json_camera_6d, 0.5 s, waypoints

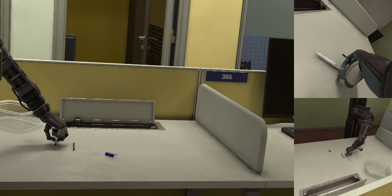R -323 158 1751, -7 97 22, 100 7 3, 0, tips 14 30 90, 16 47 92, 6 37 54, -8 33 49, -18 33 45. Camera 545, 8 -98 -20
{"arm": {"position": [-0.323, 0.158, 1.751], "rotation": [-0.017, -0.218, 0.976, 0.997, 0.065, 0.032], "gripper": 0.000, "thumb": [0.014, 0.030, 0.090], "index": [0.016, 0.047, 0.092], "middle": [0.006, 0.037, 0.054], "ring": [-0.008, 0.033, 0.049], "little": [-0.018, 0.033, 0.045]}}

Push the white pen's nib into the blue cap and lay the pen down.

{"arm": {"position": [-0.250, 0.120, 1.712], "rotation": [-0.284, -0.503, 0.816, 0.956, -0.218, 0.198], "gripper": 0.000, "thumb": [0.014, 0.033, 0.089], "index": [0.016, 0.043, 0.090], "middle": [0.006, 0.037, 0.054], "ring": [-0.009, 0.035, 0.049], "little": [-0.017, 0.034, 0.044]}}
